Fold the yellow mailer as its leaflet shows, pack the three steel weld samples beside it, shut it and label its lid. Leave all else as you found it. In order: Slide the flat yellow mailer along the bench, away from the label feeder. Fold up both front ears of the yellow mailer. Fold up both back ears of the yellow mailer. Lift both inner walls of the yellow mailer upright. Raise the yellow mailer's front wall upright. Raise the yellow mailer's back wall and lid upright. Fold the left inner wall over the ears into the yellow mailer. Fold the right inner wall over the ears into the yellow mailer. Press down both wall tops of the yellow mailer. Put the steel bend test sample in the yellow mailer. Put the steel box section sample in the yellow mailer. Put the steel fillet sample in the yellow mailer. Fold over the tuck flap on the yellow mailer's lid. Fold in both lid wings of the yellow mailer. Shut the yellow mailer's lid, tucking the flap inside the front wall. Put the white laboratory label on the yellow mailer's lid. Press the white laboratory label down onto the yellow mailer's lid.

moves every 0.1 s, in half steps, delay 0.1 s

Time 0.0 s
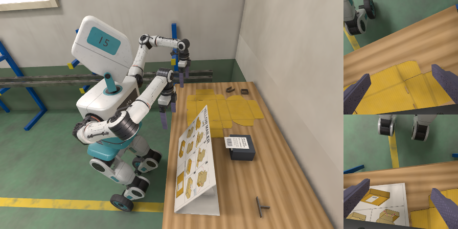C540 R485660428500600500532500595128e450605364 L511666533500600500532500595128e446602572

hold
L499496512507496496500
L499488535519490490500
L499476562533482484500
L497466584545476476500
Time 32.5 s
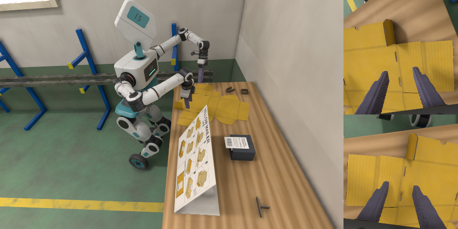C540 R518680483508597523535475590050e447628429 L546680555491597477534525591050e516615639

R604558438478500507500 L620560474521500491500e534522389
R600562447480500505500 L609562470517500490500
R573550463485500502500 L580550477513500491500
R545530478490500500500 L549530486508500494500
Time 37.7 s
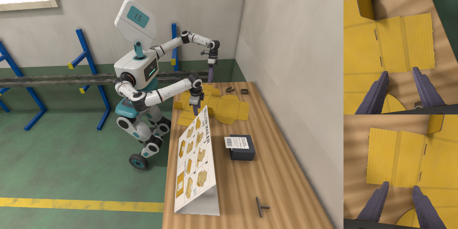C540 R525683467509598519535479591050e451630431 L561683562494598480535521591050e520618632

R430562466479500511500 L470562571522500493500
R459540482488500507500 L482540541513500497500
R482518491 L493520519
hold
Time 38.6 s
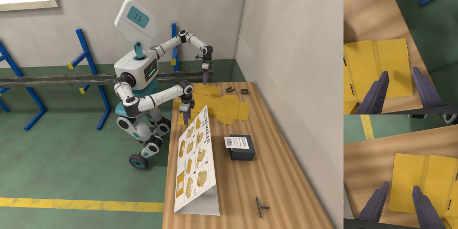C540 R511695461503600506536493593050e441633426 L556695576498600493535507593050e516619643

R498544501500498502500 L497546503
R500542502 L497542503
R503524505 L499524498
R504510509 L496510491
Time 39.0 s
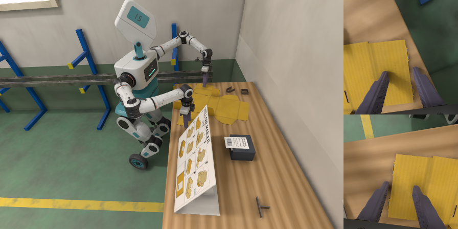C540 R511702461502600506535493593050e442635425 L555702576497600493536507593050e517622643

R506504516 L494504484500500500500
R506502516 L494502484
R504500509 L497500489
R501498504 L498498493
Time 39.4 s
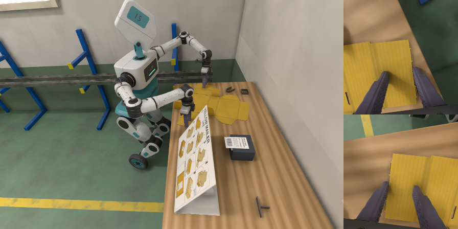C540 R512702463502600505536495593050e444635426 L555702575498600495536506593051e518622642

R501494504 L498496493
R503490505 L498492493
R503488505502500499500 L498486493
R502482507 L498480491
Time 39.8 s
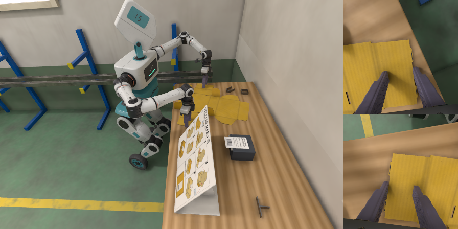C540 R512701463502600505536494593050e443635426 L555702575498600495536506593051e518622641

R502474509 L496474491
R505466512 L495466488e497482495
R507462514 L493462486e496476493
R508458518505500497500 L492458482e498482493
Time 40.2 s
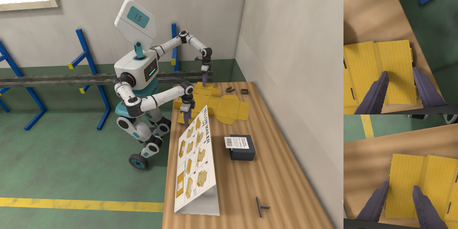C540 R512697463502600505536495593051e444633427 L555697574498600495536506593051e517619641

R509458523507500498500 L491458477493500502500e497488495
R509466523509500496500 L491466477489500503500
R507478520514498493500 L493478480486502505500
R507484520521498491500 L493484480479502509500
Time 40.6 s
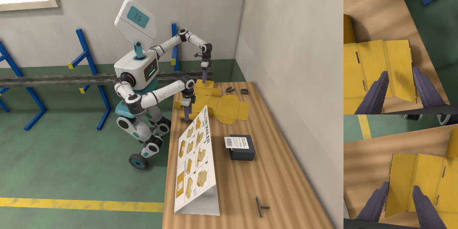C540 R513688466503600508536491593050e445630428 L553689571497600492536509593051e516616640

R509488521527500490500e474506487 L491488477472500512500
R510490525532500487500e469514484 L490490475468500513500
R512490528532500487500 L488490472468500513500
R511498532 L487498468
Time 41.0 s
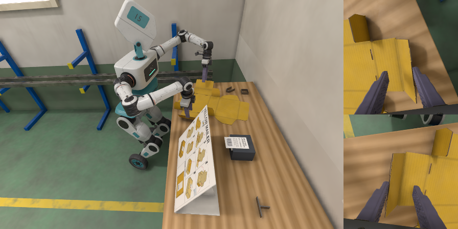C540 R515685470510596525534473590050e440632425 L552685567491596475535527590051e515620645

R514512534500500500500 L486512466500500500500
R514532536477500511500 L486532466525500492500
R509550529460498519500 L488550472543502486500
R503558511460498521500 L495558488543502486500
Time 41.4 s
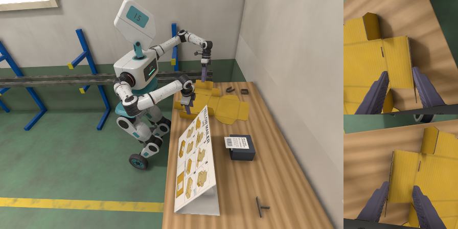C540 R517683476511597524535474590050e444631427 L550683561492597476535526590050e516618642

R496560493469500517500 L502560509533500490500e512486445
R492560483485500511500 L508558518517500498500e504500483
R493556486501500504460 L506554516503500505460
R499550498508500500460 L501550504494500507460
